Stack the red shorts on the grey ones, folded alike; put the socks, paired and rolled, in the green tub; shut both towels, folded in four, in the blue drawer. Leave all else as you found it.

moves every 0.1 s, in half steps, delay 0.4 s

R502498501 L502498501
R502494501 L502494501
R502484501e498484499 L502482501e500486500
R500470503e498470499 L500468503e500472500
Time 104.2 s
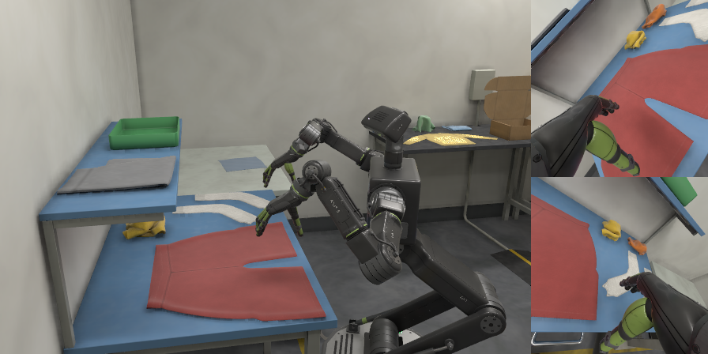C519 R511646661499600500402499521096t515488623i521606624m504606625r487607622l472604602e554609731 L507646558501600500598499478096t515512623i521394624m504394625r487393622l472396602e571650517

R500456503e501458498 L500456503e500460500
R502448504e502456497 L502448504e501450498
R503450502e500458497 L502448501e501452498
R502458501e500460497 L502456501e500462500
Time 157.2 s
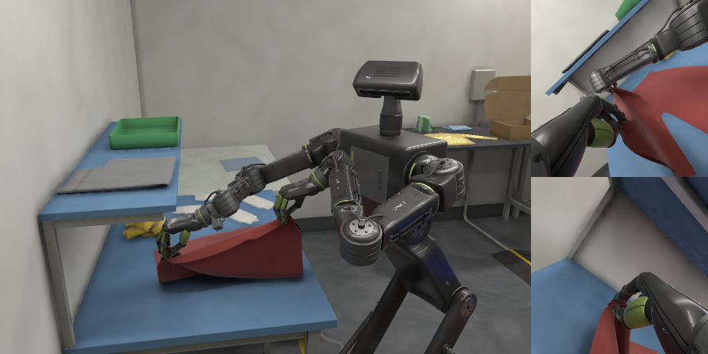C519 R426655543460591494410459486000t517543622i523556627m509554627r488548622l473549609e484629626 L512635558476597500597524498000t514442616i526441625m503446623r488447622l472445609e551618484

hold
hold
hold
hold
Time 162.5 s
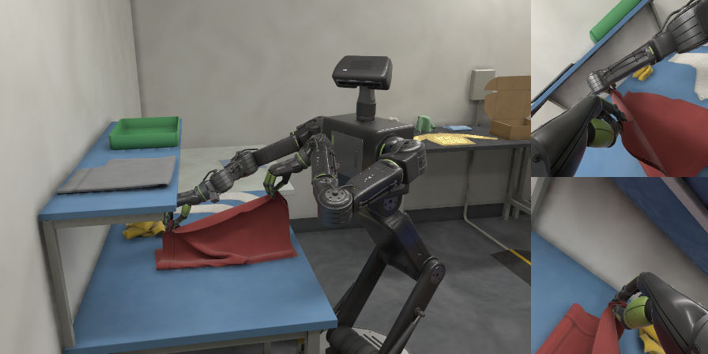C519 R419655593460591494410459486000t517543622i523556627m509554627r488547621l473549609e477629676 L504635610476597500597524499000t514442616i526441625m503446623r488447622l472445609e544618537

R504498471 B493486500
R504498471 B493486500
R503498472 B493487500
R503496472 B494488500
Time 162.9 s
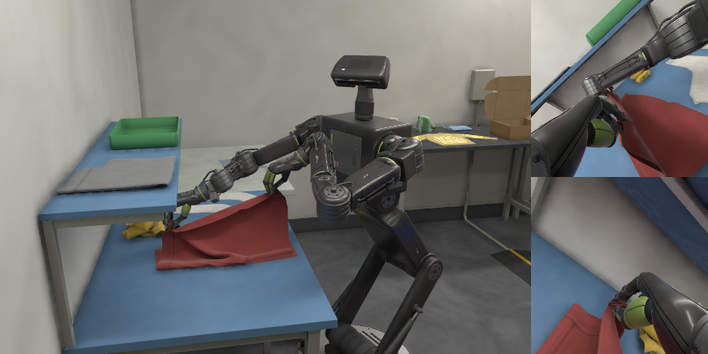C519 R419655593460591494410460486000t517543622i523556627m509554627r488547621l473549609e477629676 L504635617476597500597524499000t514442616i526441625m503446623r488447622l472445609e544618543

R503498475 B494489500
R501498478 B495491500
R502498484 B496493500
R502498487 B497495500
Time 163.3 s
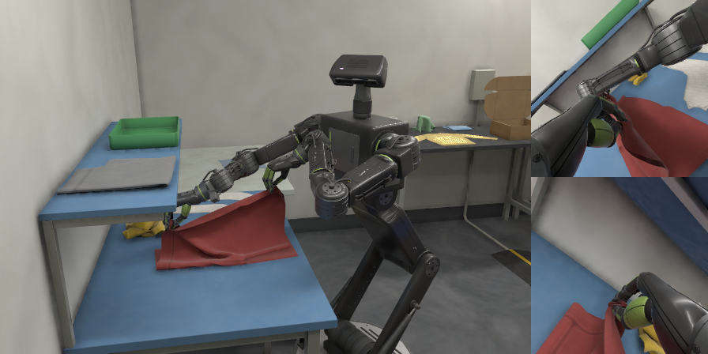C519 R419655594460592494410460486000t517543622i523555627m509554627r488547621l473549609e478629676 L504635624476597500597524499000t514442616i526441625m503446623r488447622l472445609e544618549

R501498491 B498496500
Lt506481487r500501500
hold
hold
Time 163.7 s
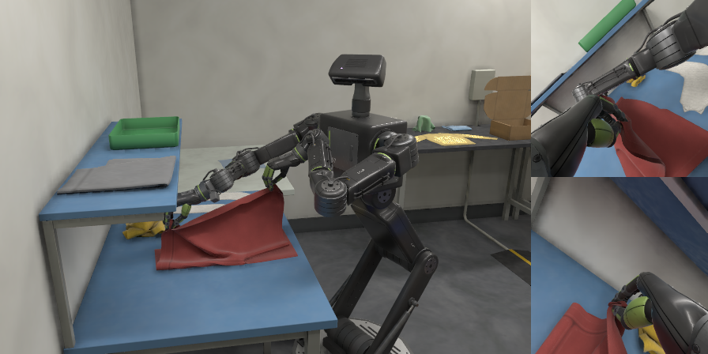C519 R419655594460592494410460486000t517543622i523555627m509554627r488547621l473549609e478628676 L503635627476597500597524499000t514441616i526441626m503446623r488447622l472445609e543618554

hold
R500498500
Li493525489
hold
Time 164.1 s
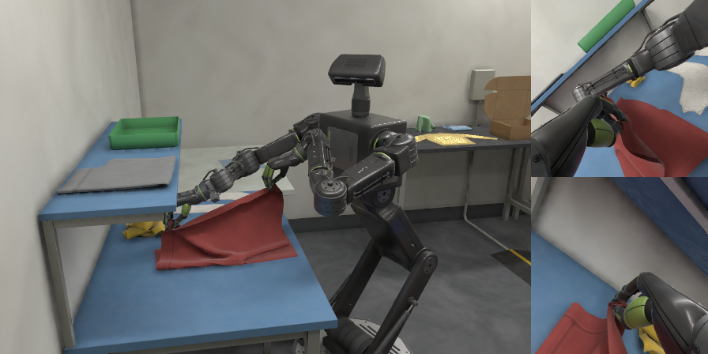C519 R419655594460592494410460486000t517543622i523555627m509554627r488547621l473549609e478628676 L503635628476597500597524499000t514441616i526440626m503445623r488447622l472445609e543618555

Ll501501500
Lm502508496
hold
R503496500 L503498500500500500500
R502498501500500500500 L502500504
R497502510497498498500 L501512516e494492505
R493508520495496494500 L499524529501500498500e486484512
R492510524493494493500 L496530536e484494518
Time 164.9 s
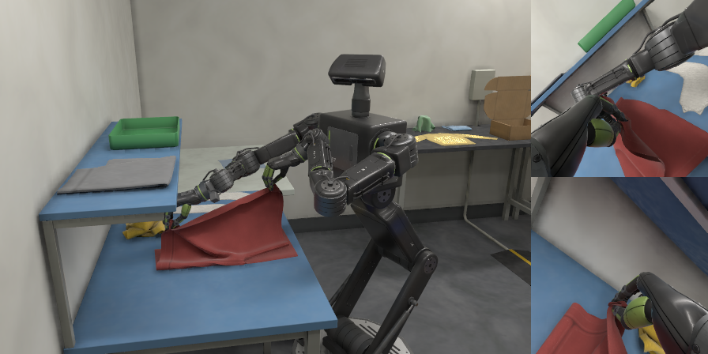C519 R419655593460591494410460486000t517543622i523555627m509554627r488547621l473549609e478628676 L503635628476597500597524499000t514441616i525440626m504445623r488448622l473446609e543618555

R491510526493494493500 L496532536501502498500
R492512524493494493500 L499532536500502497500
R495512521492494494500 L498532533t506481486
R494512523492494494500 L498534533501500498500
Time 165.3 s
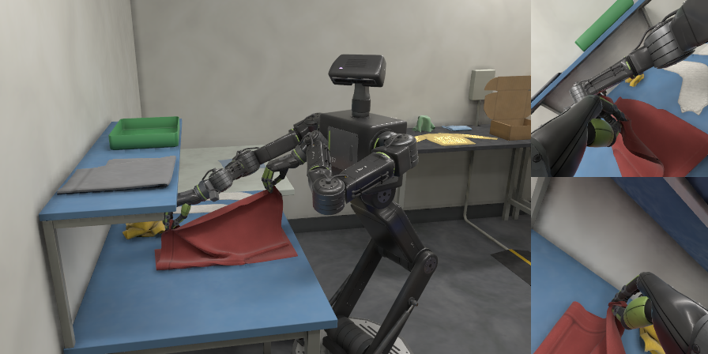C519 R419656595462592492409462485000t517543622i523555627m509554627r488547621l473549609e478629679 L503638631477597500597523500000t514441616i525440626m504445623r488448622l473446609e542616557

R493514520491494491500 L498534533
R492514521491494491500 L500534534501500498500
R492514521493494493500t504536478 L501534533502500497500
R493514520494494491500 L501536533501500496500
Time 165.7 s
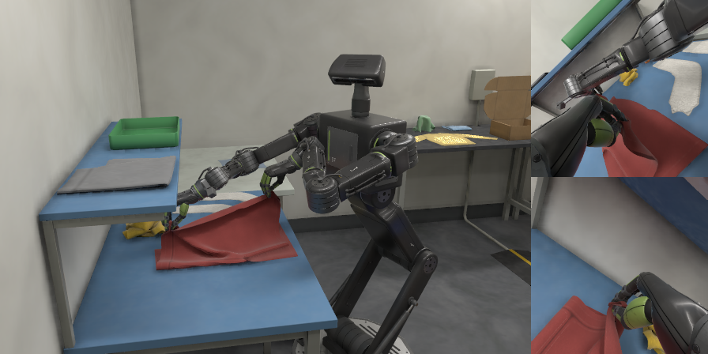C519 R417658599468594486408466483000t517543622i523555627m509554627r488547621l473549609e477630686 L501645637478598499598522499000t514441616i525440626m504445623r488448622l473446609e539619563

R493516520493494490500 L501536530
R493518520491494491500 L501536530501500498500e502530528
R492518521493494493500 L502536531502500497500e503532527
R492518519493494493500 L502538531e507538527
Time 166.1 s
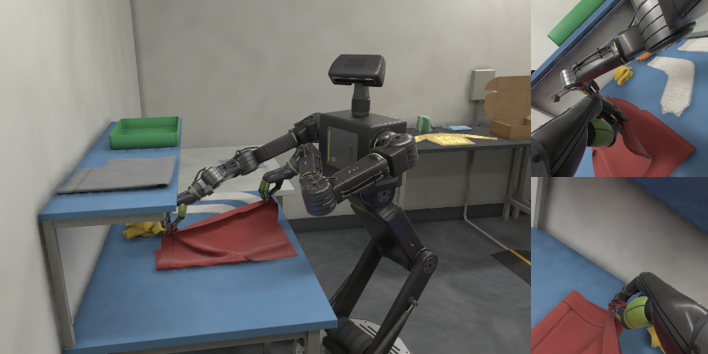C519 R415663604475594479407471480000t517543622i523555627m509554627r488547621l473549609e478632692 L500654645480598500598520500000t514441616i525439626m504445623r488448622l473446609e537624569

R493520517491494491500 L502538528e513548529
R494518515491494489500 L503540527e519552528
R491520516493496490500 L503540527501502498500e522552531
R489520515491496491500 L503540527e525550530
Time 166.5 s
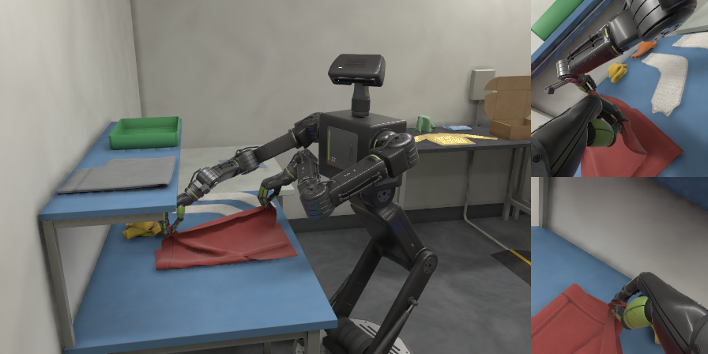C519 R414667608483595473406477477000t517542622i523555627m509554627r488547621l473549609e478633698 L499662651482598499598518501000t514441616i525439626m504445623r488448622l473446609e537629575

R492522511491494491500 L504538525e525546528
R495512506494496495500 L507524517e517530517
L509508509e507510507
Li494527488
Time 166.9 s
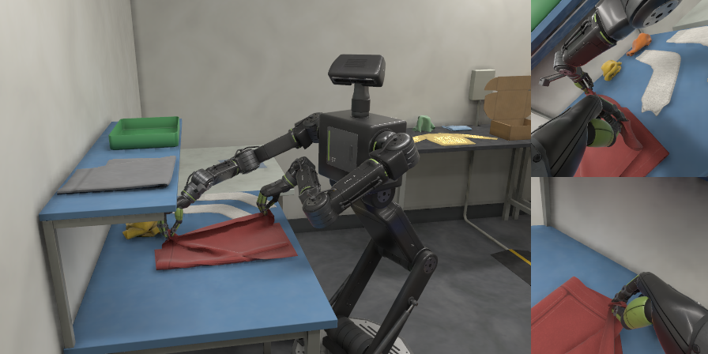C519 R413672611492594468405483474000t517542622i523555627m509554627r488547621l473549609e478633701 L498671656483598499598518502000t514441616i525439626m504445623r488448622l473446609e540640581

hold
hold
hold
hold
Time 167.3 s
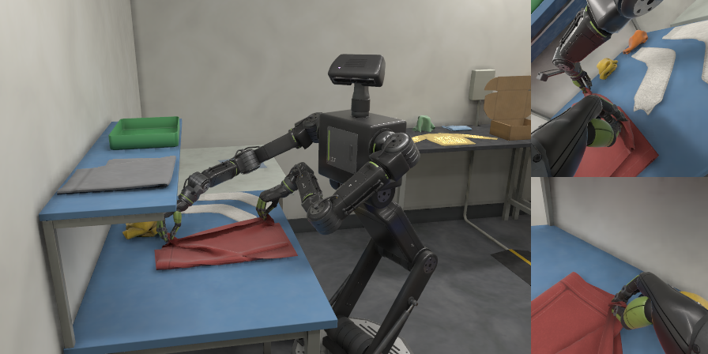C519 R412676613497593464405486471000t517542622i523555627m509554627r488547621l473549609e479634703 L497676659482598499598518502000t514441616i525439626m504445623r488448622l473446609e544646585

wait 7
R501486488503502507500 L511482488e507508490
R505476476506504512500 L514466471502502501500
R508472469507506515500 L516460460
R508472469507506515500 L515458459
R507474470507504515500 L514460461499502502500
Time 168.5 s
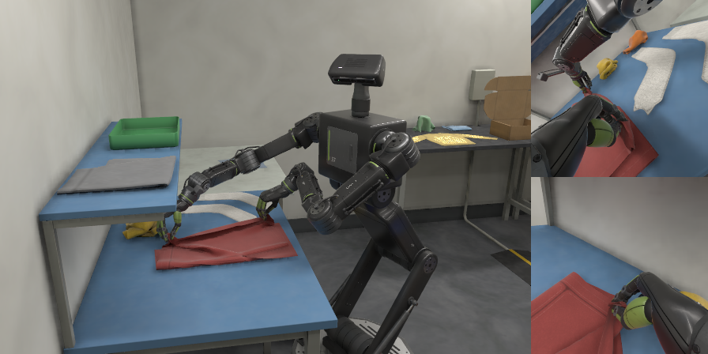C519 R412676613497593464405486471000t517542622i523555627m509554627r488547621l473549609e479634703 L497676659482598499598518502000t514441616i525439626m504445623r488448622l473446609e544646585

R507472470507504515500 L512460462
R507474473507506515500 L512458462
R508474471507506515500 L514458461502502501500
R508474471507504515500e498490469 L514458461
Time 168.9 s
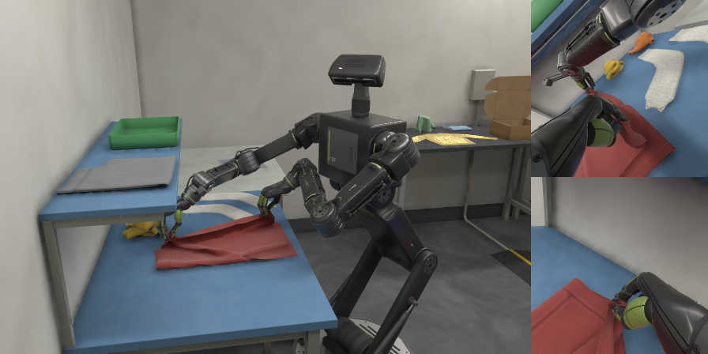C519 R413672608488594469406479474000t517542622i523555627m509554627r488547621l473549609e479634698 L499669651481598500598519502000t514441616i525439626m504445623r488448622l473446609e545645578

R508474471507504515500e498490469 L513458458499502502500
R507474473505504514500e499492470 L512458459499500502500
R509478474505504511500 L512458462500500503500
R509474474503504512500 L512454462500502503500e507474463
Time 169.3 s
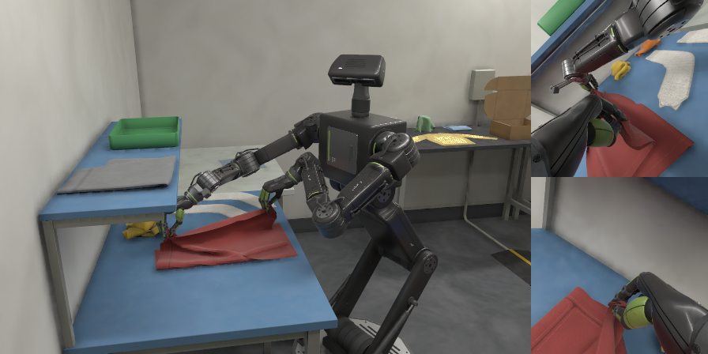C519 R414667602477594475407471476000t517542622i523555627m509554627r488547621l473549609e478634692 L500660642480598500598520502000t514441616i525439626m504445623r488448622l473446609e547642571

R508474476503504512500 L514454461500502503500e504458454
R509474474505502511500 L514454461499500504500e501440451
R508474476505502511500 L514454461e505444452
R508476476503504510500 L514454461500502503500e515460459
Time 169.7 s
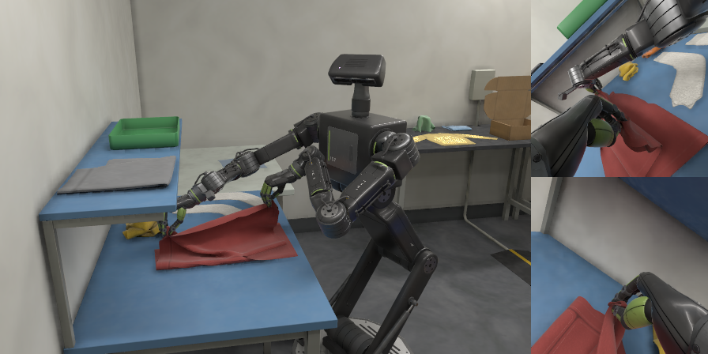C519 R415662596468593479410464477000t517542622i523555627m509554627r488547621l473549609e478632686 L502652633478598500598522502000t514441616i525439626m504445623r488448622l473446609e548639564

R508478476503504510500 L514456461500502503500
R509478474503502512500 L514458461500502503500
R509478474503502512500 L514462461500500503500
R508482476503502510500 L513466458500500503500
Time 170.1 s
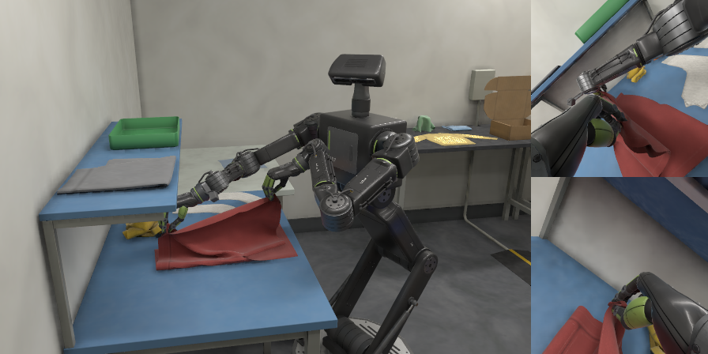C519 R416657591461590483412458477000t517543622i523555627m509554627r488547621l473549609e478630680 L503642625475597499597525502000t514441616i525439626m504445623r488448622l473446609e549628554

R506484475501502508500 L513468455
R506484475500500507500 L513470455499502502500
R506484475498500506500 L513472455
R506486475498500506500 L512474452500502503500
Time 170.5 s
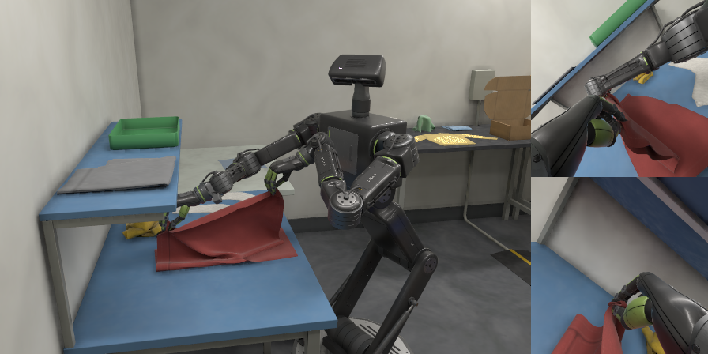C519 R418652586454588486415452478000t517543622i523555627m509554627r488547621l473549609e479629674 L505634615473596500596527502000t514441616i525439626m504445623r488448622l473446609e553624546

R506488475498498506500 L513474451500500503500
R507488473498498506500 L513476448e559484463
R506488475498498506500 L513478448e563484464
R506488475498498506500 L513480448499502502500
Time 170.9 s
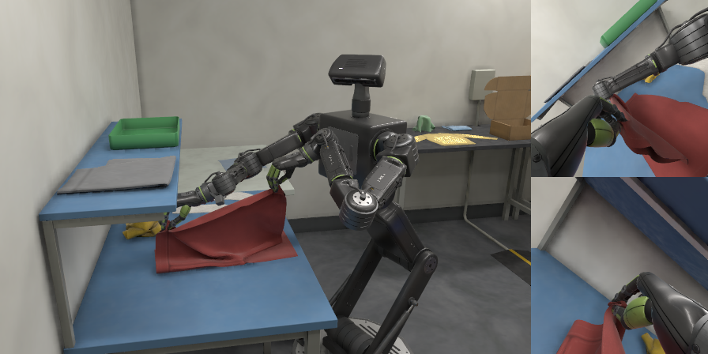C519 R419650581451586487417449477000t517542622i523555627m509554627r488547621l473549609e481628668 L507629607472596500596528501000t514441616i525439626m504445623r488448622l473446609e562621539

R505490476498500506500 L513480448e561502477
R506492475498500506500 L513482445500500503500
R508494476498498506500 L511486447
R504496488 L509490467
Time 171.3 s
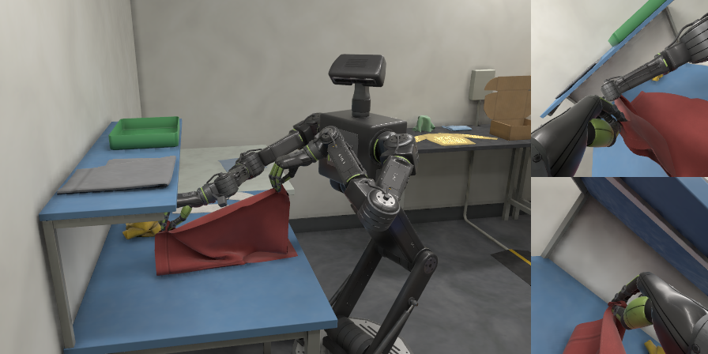C519 R421647573447584485420445477000t517543622i523555627m509554627r488547621l473549609e483626663 L509624593471596500596529502000t514441616i525439626m504445623r488448622l473446609e574618531

R498498499
R496498505
hold
hold
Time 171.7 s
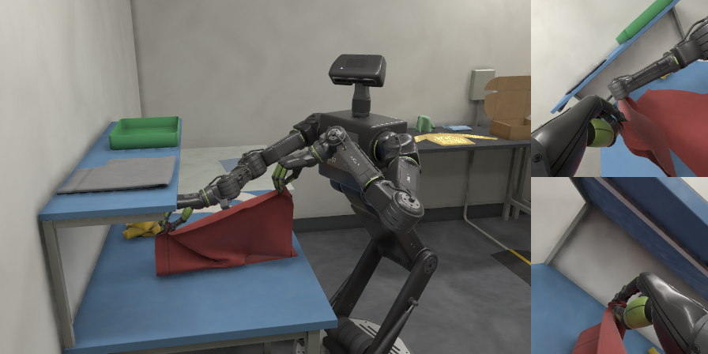C519 R422645567444581484422442477000t517543622i523555627m509554627r488547621l473549609e485625658 L511621581469595500595531502000t514441616i525439626m504445623r488448622l473446609e588618526

hold
hold
hold
hold
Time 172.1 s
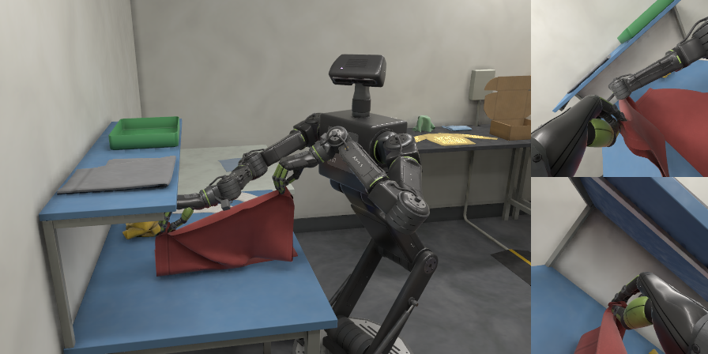C519 R422645566444581483422442477000t517542622i523555627m509554627r488547621l473549609e485625657 L511620580469595500595531502000t514441616i525439626m504445623r488448622l473446609e589618526

hold
hold
hold
hold
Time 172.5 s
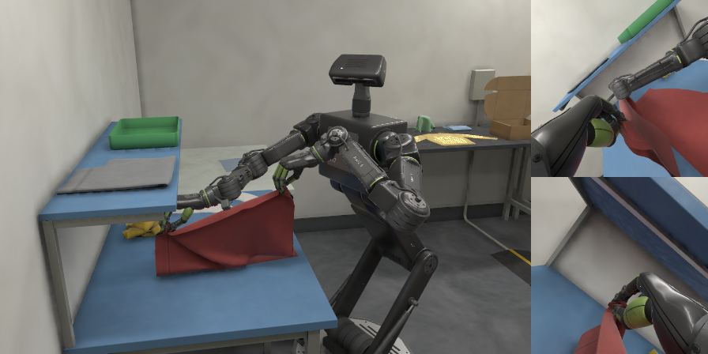C519 R423645566444581483422441477000t517542622i523555627m509554627r488547621l473549609e486625657 L511620580469595500595531502000t514441616i525439626m504445623r488448622l473446609e589618526

hold
hold
hold
hold
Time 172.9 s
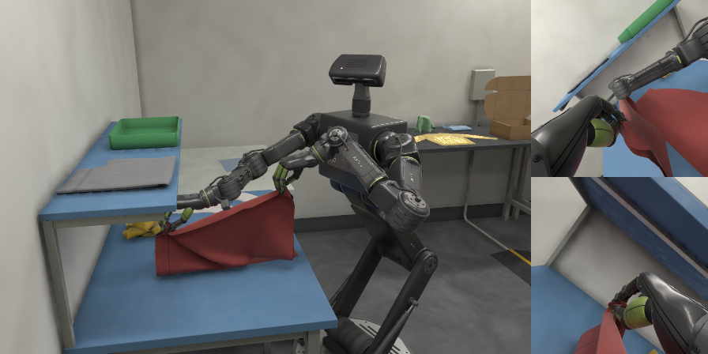C519 R423645566444581483422441477000t517542622i523555627m509554627r488547621l473549609e485625657 L511620580469595500595531502000t514441616i525439626m504445623r488448622l473446609e589618526

hold
hold
hold
hold
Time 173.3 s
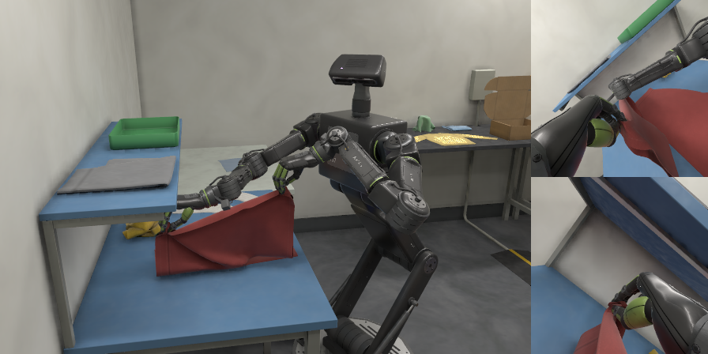C519 R423645566444581483422441477000t517542622i523555627m509554627r488547621l473549609e485625657 L511620580469595500595531502000t514441616i525439626m504445623r488448622l473446609e589618526

hold
hold
Rm496485491
hold
